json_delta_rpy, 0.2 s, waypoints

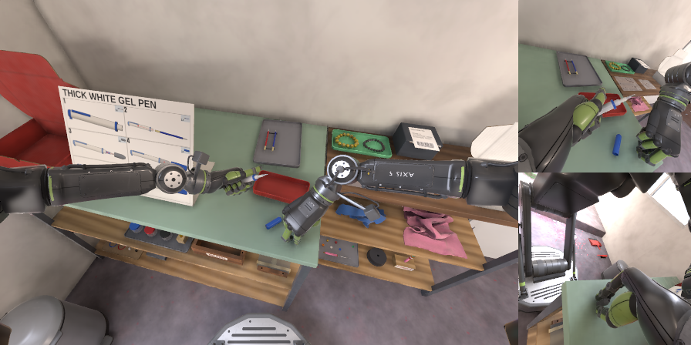R 350 -101 19, 0 9 -100, -59 81 7, 8, tips 15 33 124, 25 53 127, 6 59 125, -10 43 56, -22 42 51. L 434 11 85, -37 -74 -56, -92 35 15, 0, tips 54 -100 78, 23 -46 56, 5 -44 52, -13 -42 46, -29 -43 45. Base. Head 0 49. Camera 101 0 571, 66 0 -76, 0 -100 0

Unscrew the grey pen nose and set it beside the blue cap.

{"right": {"position": {"x": 0.2, "y": -0.2, "z": 10.9}, "rotation": {"roll": 0.1, "pitch": 0.0, "yaw": 0.0}, "grip": 0.29, "thumb": {"thumb_x": 0.0, "thumb_y": -7.0, "thumb_z": 0.0}, "index": {"index_x": 0.0, "index_y": 16.0, "index_z": -1.0}, "middle": {"middle_x": 0.1, "middle_y": 10.1, "middle_z": -0.1}, "ring": {"ring_x": 0.0, "ring_y": -2.0, "ring_z": 6.0}, "little": {"little_x": 0.0, "little_y": -1.0, "little_z": 3.0}}, "left": {"position": {"x": 14.6, "y": -2.4, "z": 0.6}, "rotation": {"roll": 3.0, "pitch": -4.9, "yaw": 0.4}, "thumb": {"thumb_x": 0.0, "thumb_y": 0.1, "thumb_z": 0.1}, "index": {"index_x": 0.0, "index_y": -1.9, "index_z": -0.8}, "middle": {"middle_x": 0.0, "middle_y": -1.0, "middle_z": 1.0}, "ring": {"ring_x": 0.0, "ring_y": -1.0, "ring_z": 2.0}, "little": {"little_x": -0.2, "little_y": -0.5, "little_z": 0.3}}, "head": {"pan": 0.0, "tilt": -0.1}}
